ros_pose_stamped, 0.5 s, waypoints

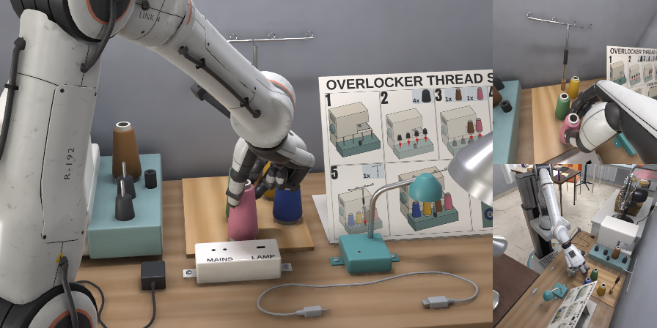R 649 -97 99, 15 39 -91, 93 -36 0, 33, tips 21 39 176, 33 93 178, 9 94 178, -14 57 89, -30 56 80. Base. Camera -580 -394 746, 88 21 -43, 23 -97 -1
pose: {position: {x: 0.6491, y: -0.0972, z: 0.0986}, orientation: {x: -0.806, y: -0.552, z: -0.176, w: 0.120}}
gripper: {position: 0.0329}
thumb: {thumb_x: 0.0215, thumb_y: 0.0393, thumb_z: 0.1762}
index: {index_x: 0.0333, index_y: 0.0930, index_z: 0.1777}
middle: {middle_x: 0.0090, middle_y: 0.0939, middle_z: 0.1778}
ring: {ring_x: -0.0140, ring_y: 0.0572, ring_z: 0.0888}
little: {little_x: -0.0298, little_y: 0.0563, little_z: 0.0799}
base: {forward: 0.0000, left: 0.0000, turn_left: 0.000}

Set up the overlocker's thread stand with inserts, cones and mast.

pose: {position: {x: 0.6509, y: -0.0952, z: 0.2030}, orientation: {x: -0.794, y: -0.563, z: -0.171, w: 0.152}}
gripper: {position: 0.0177}
thumb: {thumb_x: 0.0225, thumb_y: 0.0537, thumb_z: 0.1727}
index: {index_x: 0.0325, index_y: 0.0869, index_z: 0.1762}
middle: {middle_x: 0.0090, middle_y: 0.0865, middle_z: 0.1759}
ring: {ring_x: -0.0138, ring_y: 0.0585, ring_z: 0.0810}
little: {little_x: -0.0300, little_y: 0.0578, little_z: 0.0746}
base: {forward: -0.0002, left: 0.0000, turn_left: 0.000}
